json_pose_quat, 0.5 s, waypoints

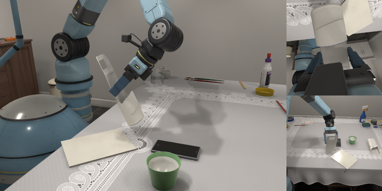R 228 -496 162, -55 38 -74, -59 -81 2, 84. Camera -20 -1235 405, 39 86 -33, 91 -42 -1
{"arm": {"position": [0.228, -0.496, 0.162], "rotation": [0.103, -0.885, 0.293, 0.346], "gripper": 0.084}}

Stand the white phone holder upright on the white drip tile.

{"arm": {"position": [0.139, -0.547, 0.168], "rotation": [0.151, -0.817, 0.245, 0.500], "gripper": 0.075}}
